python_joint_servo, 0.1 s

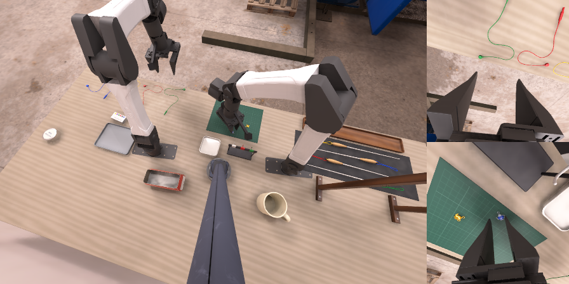R joints 59 16 109 55 91 17, 197 -47 24, 1 0 -100, -68 74 -1, 26. L joints 0 20 78 77 89 -3, 397 298 131, 8 -2 -100, 6 100 -1, 75. Camera -105 8 619, 36 5 -93, 14 -99 0
right.servo_j([1.036, 0.281, 1.897, 0.959, 1.580, 0.293])
right.gripper.move(0.026)
left.servo_j([0.005, 0.351, 1.362, 1.352, 1.552, -0.056])
left.gripper.move(0.075)

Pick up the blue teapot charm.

right.servo_j([1.038, 0.288, 1.902, 0.952, 1.565, 0.294])
right.gripper.move(0.027)
